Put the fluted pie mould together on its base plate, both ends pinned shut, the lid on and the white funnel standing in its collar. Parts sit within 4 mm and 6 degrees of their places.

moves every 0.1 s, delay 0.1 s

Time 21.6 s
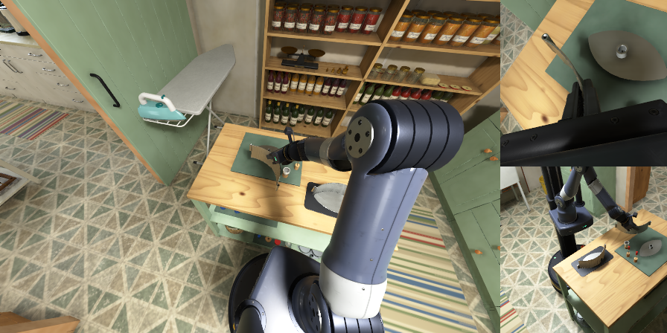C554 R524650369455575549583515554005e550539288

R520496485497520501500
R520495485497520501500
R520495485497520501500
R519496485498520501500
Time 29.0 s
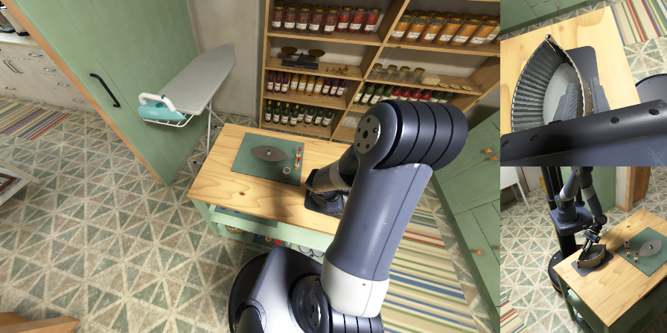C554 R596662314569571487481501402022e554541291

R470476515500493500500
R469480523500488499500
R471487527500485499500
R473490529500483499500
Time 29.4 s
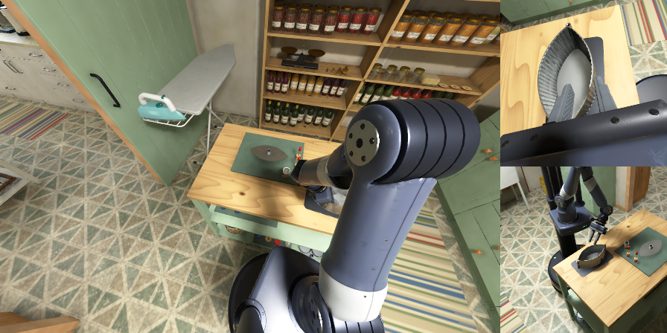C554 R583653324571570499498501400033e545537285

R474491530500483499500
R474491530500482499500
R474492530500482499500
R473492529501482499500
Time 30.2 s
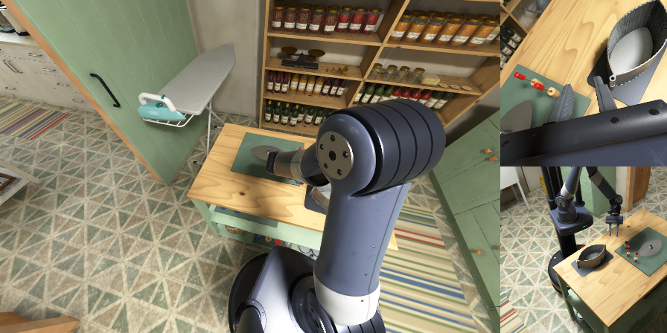C554 R559646350565568535549499413033e536537282

R476492526501484499500
R480493522500487499500
R484494517500490500500
R489496511500493500500
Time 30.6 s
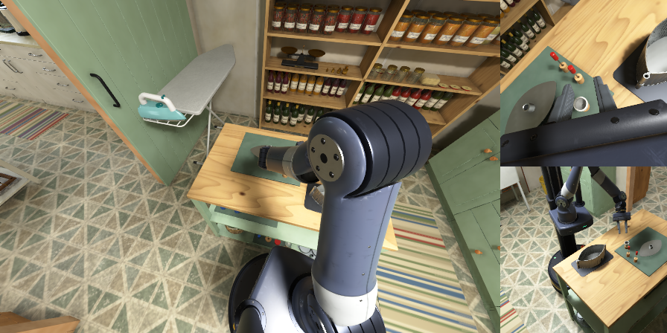C554 R549643360557567548565498424033e534537282

R495498505501496500500
hold
hold
R501499499
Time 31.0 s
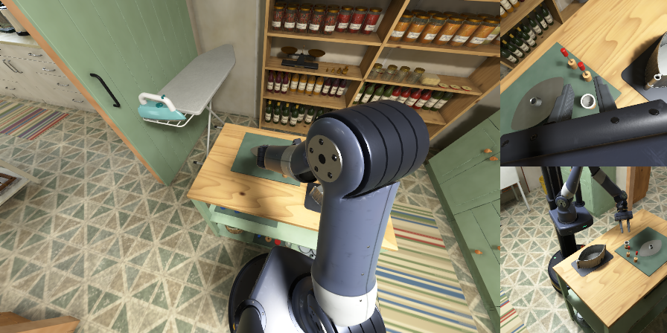C554 R548643362555566550568499427033e533538282

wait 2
R507505506
R514511513
R519519518501500499500
R523523521
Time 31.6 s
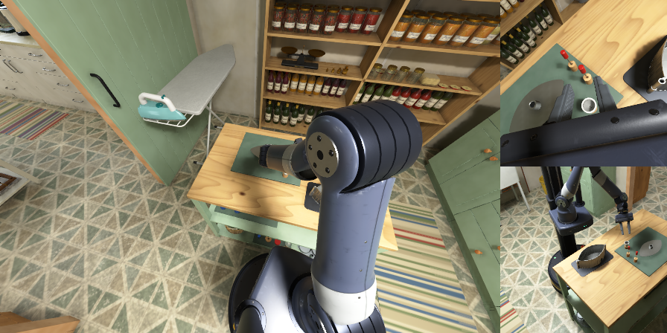C554 R551646366556566550568499427033e535541288

R522524520
R519520517
R516517513
R512512509
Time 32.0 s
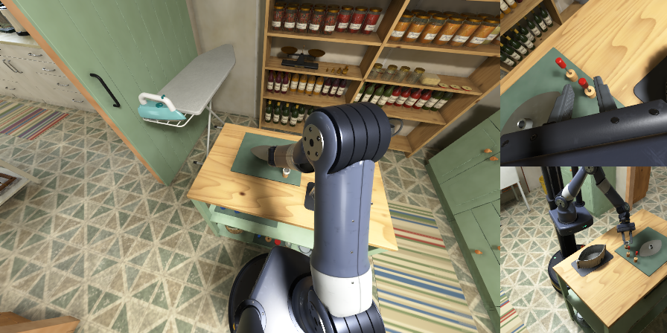C554 R560656374556566551568499426033e538548298

R506506505
hold
hold
R500499498500499500467
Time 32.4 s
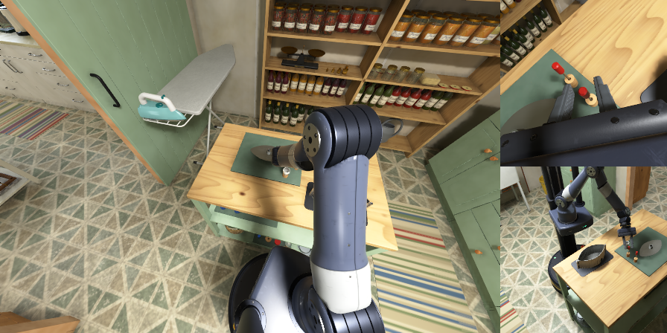C554 R562659376556566551568499427033e538550300

hold
R501499499500500500500
hold
hold
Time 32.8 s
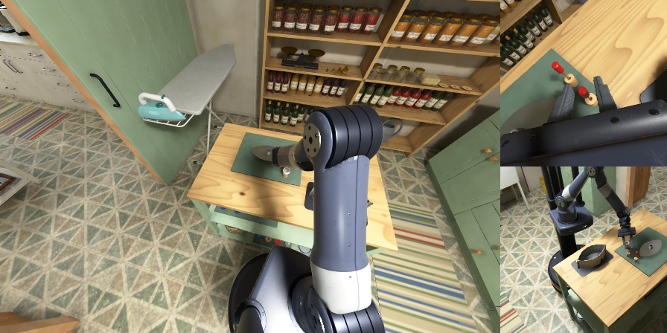C554 R562659376556566551568499427033e538550300

hold
hold
hold
hold
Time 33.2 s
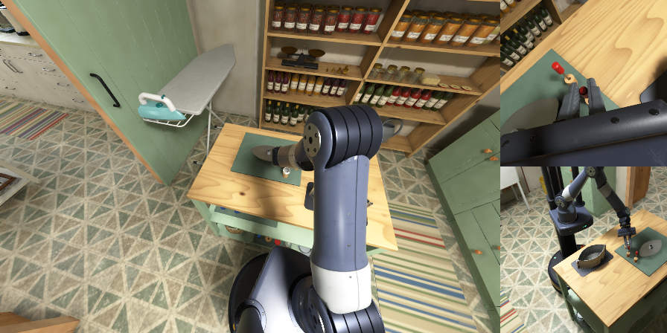C554 R562659376556566551568499427012e538550300

hold
hold
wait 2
R500489499
R500477498
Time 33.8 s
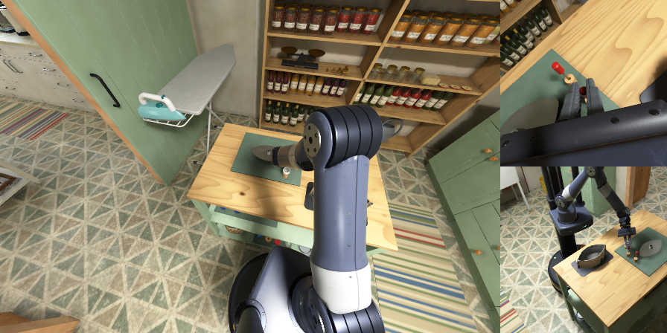C554 R562657376556566551568499427011e539549299

R500466495
R499460490
R496465475500499500500
R494475460500498500500
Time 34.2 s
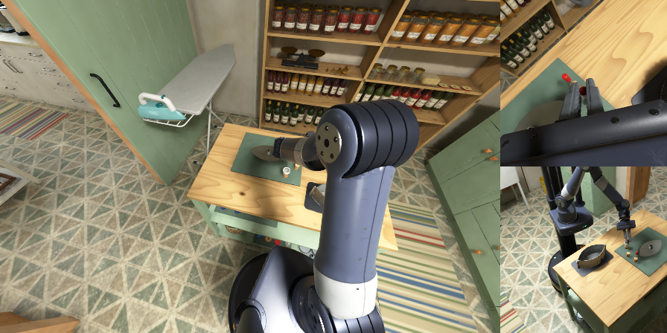C554 R561643371555566552569499428011e540539287

R493484450499497501500
R492491448499497501500
R492494447500497500500
R492494448499497500500
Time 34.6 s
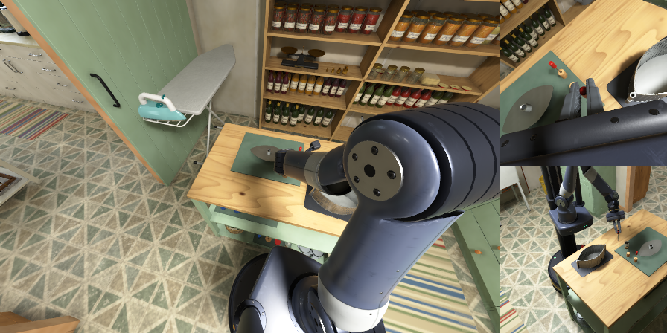C554 R558637349552566554572499431011e541530269

R493495452499497501500
R494496458499498501500
R496497468499498500500
R497498478
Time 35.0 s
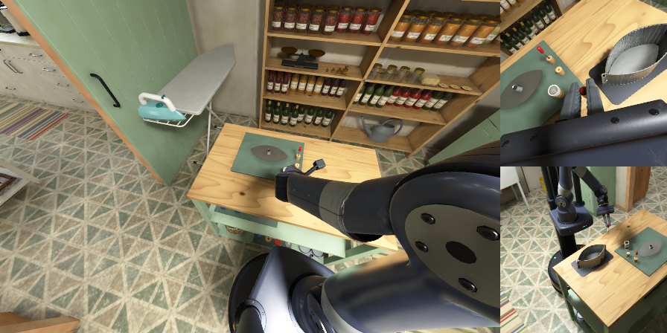C554 R555635331550567556575499434011e543526254

R499499489
R500500496
hold
hold
R509500505
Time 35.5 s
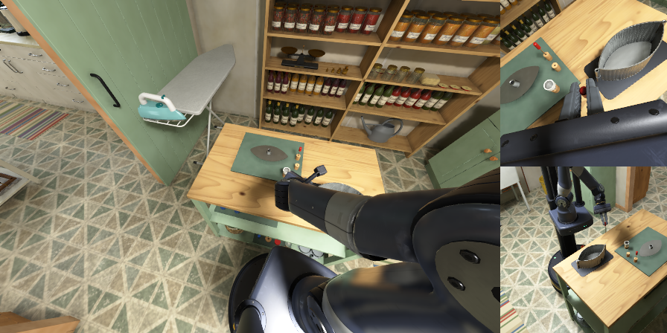C554 R555635328550567555575499434011e544525252

R519501511
R527502515
R530502516501500500500
R530501516
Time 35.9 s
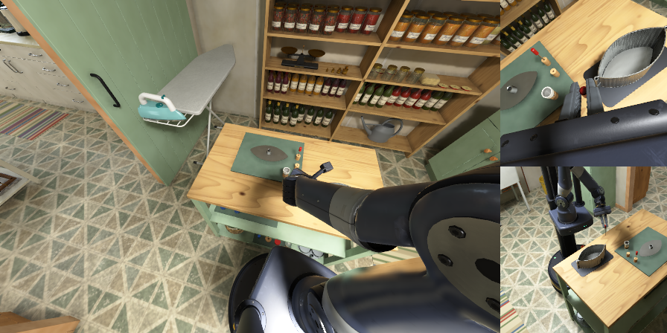C554 R563636333549567555575499434011e546526256

R527502515
R519506510
R510508505
R504506501
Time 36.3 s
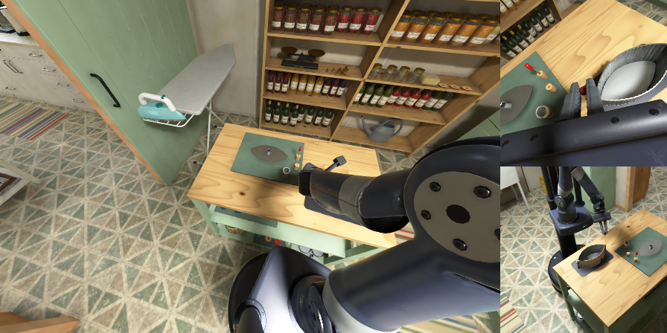C554 R573638339549567556575499434011e548527262

hold
hold
hold
hold
R500502499
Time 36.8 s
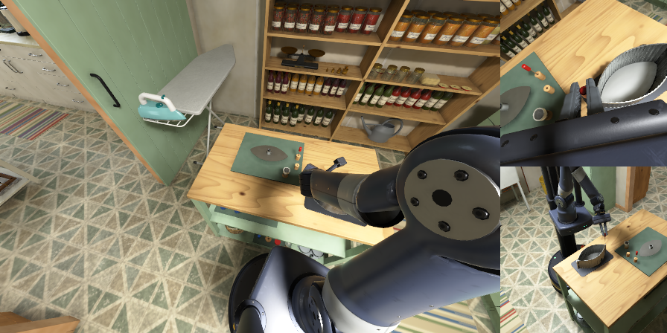C554 R573639339549567556575499434011e548528263

R500504499
R501505499
R501505499
R500505500
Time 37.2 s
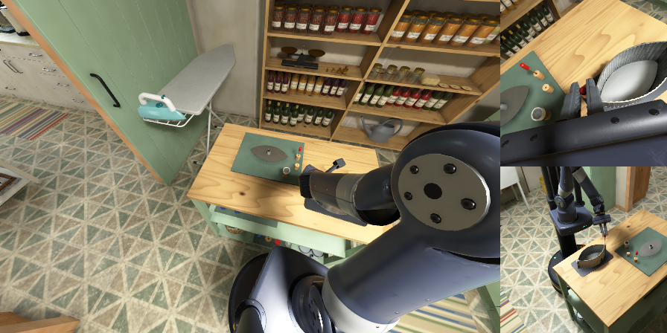C554 R573641339549567556575499434011e548528265

R500505500
R501505500
R501505499
R500505499
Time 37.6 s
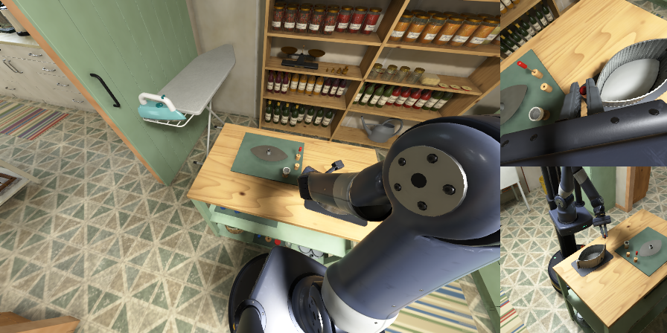C554 R573644339549567556575499434011e547529268

R500505499
R501505500
R501505500
R500505499
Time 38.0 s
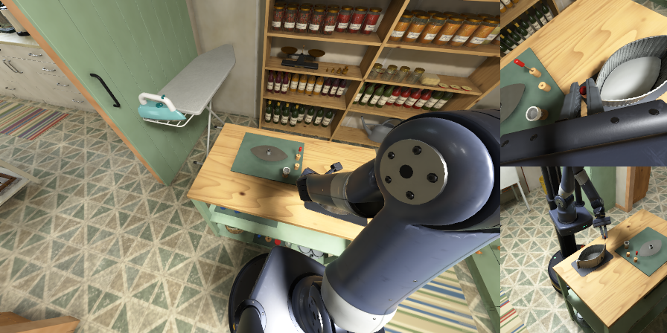C554 R573646339549567556575499434011e547530271

R500505499
R501505500
R501505500
R501504499
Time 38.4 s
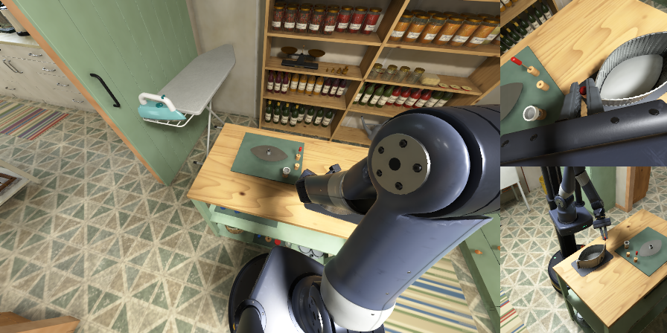C554 R573649339549567556575499434011e547531273

R500505499
R500505499
R500505500
R501505499
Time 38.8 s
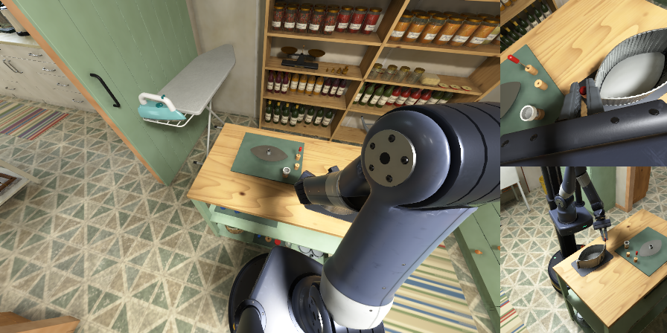C554 R573651339549567556575499434011e547533276

R501505499
R501505499
R500505500
R501505500
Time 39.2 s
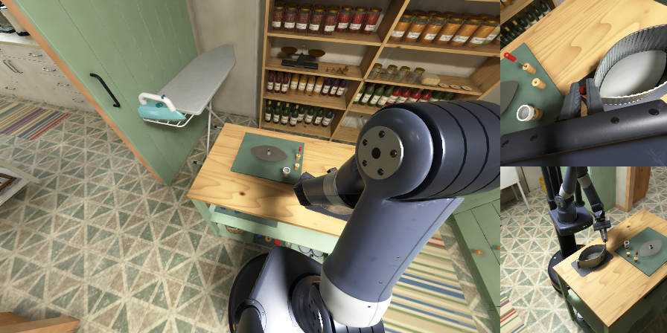C554 R573653339549567556575499434011e547534279

R501505500
R501505500
R501505499
R501504499
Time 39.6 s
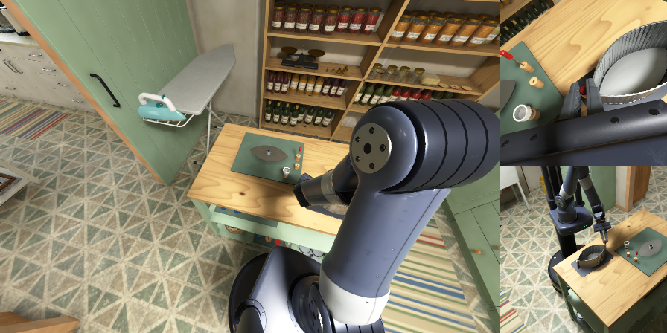C554 R573656339549567556575499434011e546536282

R501504499
R501505500
R501505500
hold
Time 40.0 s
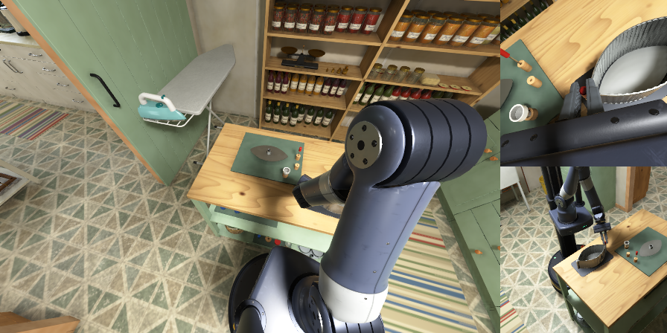C554 R574658339549567556575499434011e546537284

hold
hold
R500500500500500500520
hold
hold
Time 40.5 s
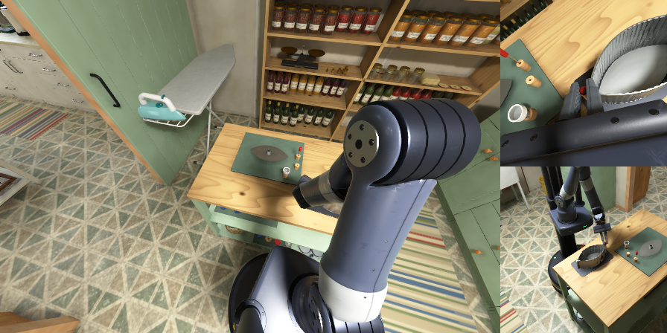C554 R573658340549567556575499434016e546537285

hold
hold
hold
R497493494
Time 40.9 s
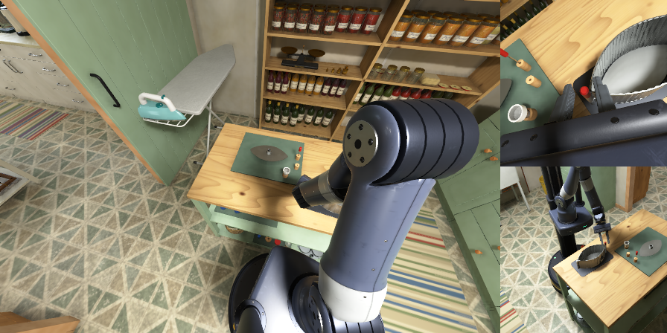C554 R573658340549567556575499434031e546537285

R492487490
R485481490500499500500
R482477496500499500503
R482480515500498500500
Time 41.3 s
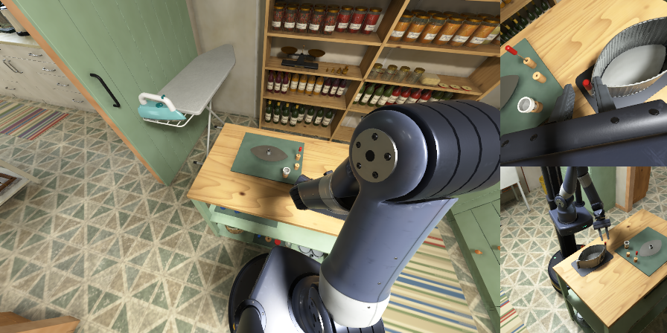C554 R568651337549567556576499435032e544532275

R484487535500497500500
R486491545499497500500
R488492545500497500500
R488492544500497500500
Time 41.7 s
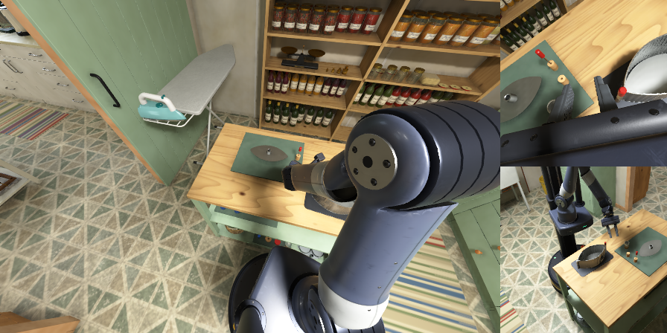C554 R561646354547567558579498438034e542534278

R488492544500497501500
R489493538500497501500
R491494532500497500500
R493494524
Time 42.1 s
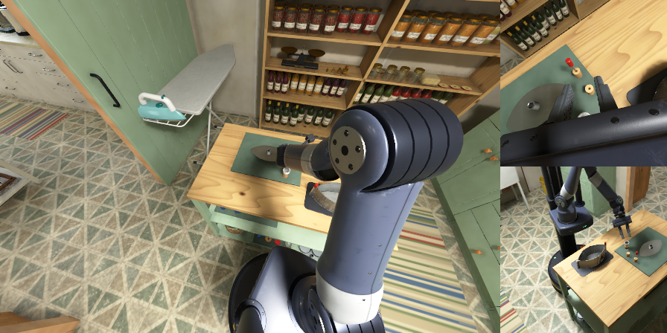C554 R556643371544568559581498441034e541538285

R496495517501498500500
R498498508
hold
hold
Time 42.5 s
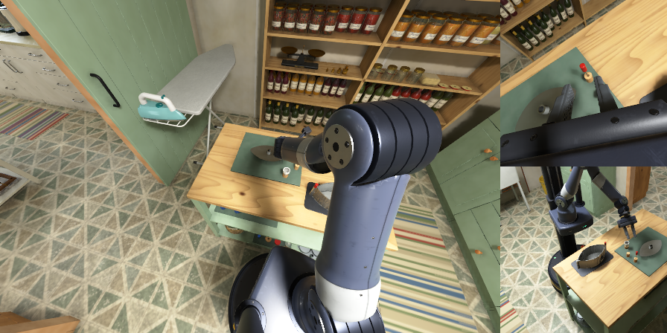C554 R554642376543567560582499443034e540539286

hold
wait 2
R501498499
hold
R501499498
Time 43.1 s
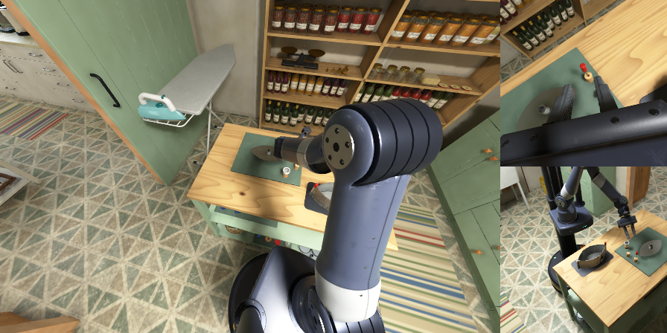C554 R554642376543567560582499443034e540539286

hold
R501499499
R502500501
R506506506
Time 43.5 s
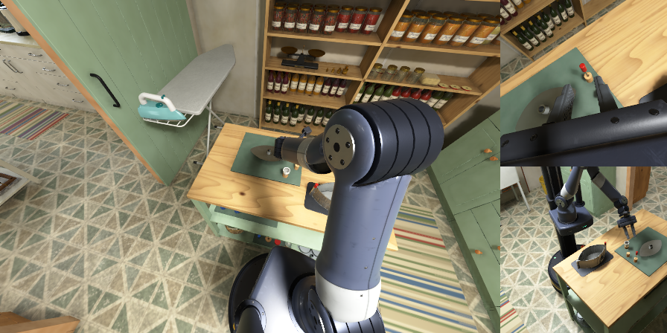C554 R555642376543567560582499443034e540539286

R510513512501500499500
R514519519
R517523524
R517523522
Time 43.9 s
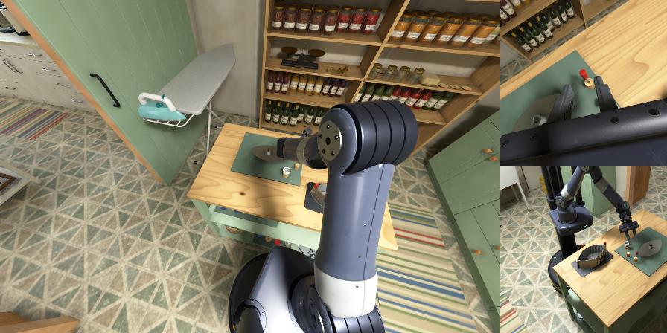C554 R560651385544566561582498443034e542546296

R515520518
R512516515
R509513512
R505507505
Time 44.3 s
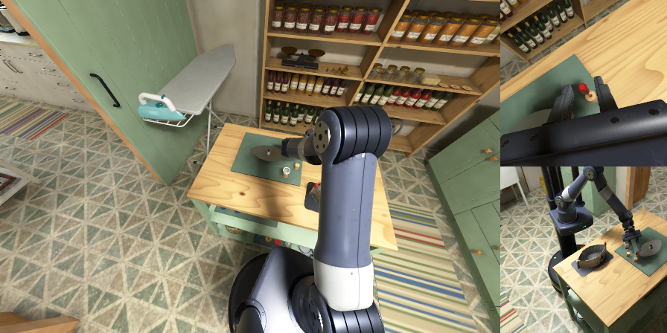C554 R566659392544566561582498443034e544553304

hold
hold
R500498499501500500466
hold
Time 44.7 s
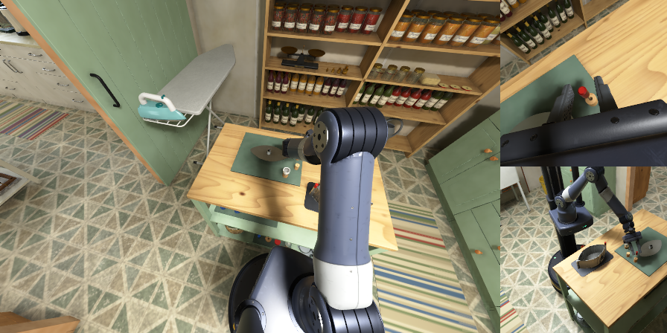C554 R566659392544566561582499443034e545553304

R500499499500500500500
hold
hold
hold
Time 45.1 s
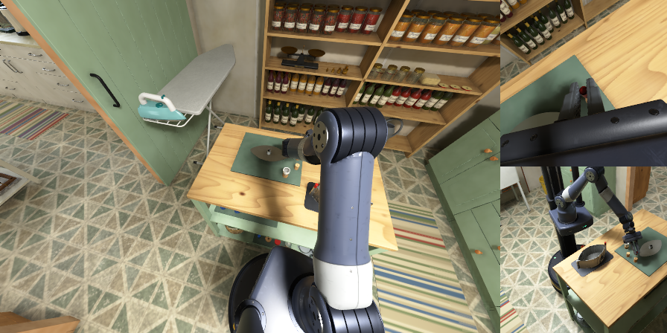C554 R566659392544566561582498443012e544553304

hold
hold
R501489499
R501478499
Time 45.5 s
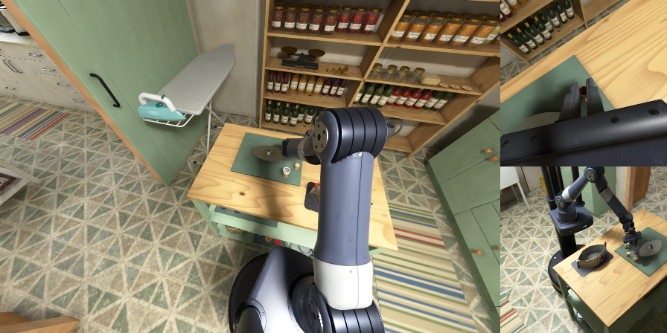C554 R566657392544566561582498443011e545552303

R502466496
R504461492501498500500
R512465480500492500500
R520473468499488500500
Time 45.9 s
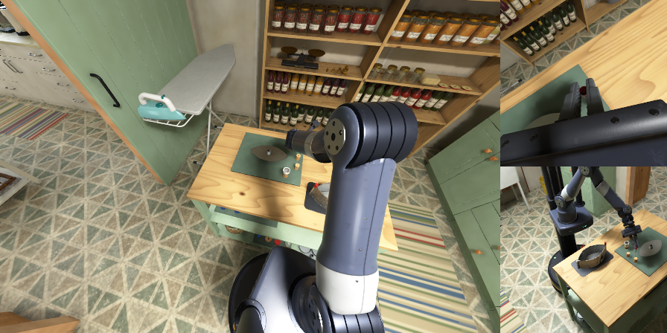C554 R568643388540566563585499447011e548542292

R524483459497486500500
R525490455496486499500
R526494455496487499500
R526495456496488500500
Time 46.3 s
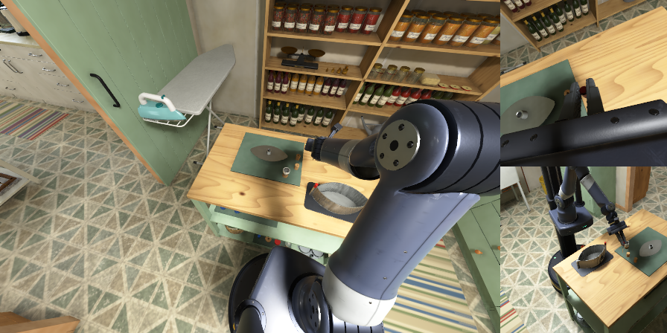C554 R579637370527569567594496467011e555533276

R526494456497489500500
R527494454498490500500
R527495454499491500500
R527495454500492500500
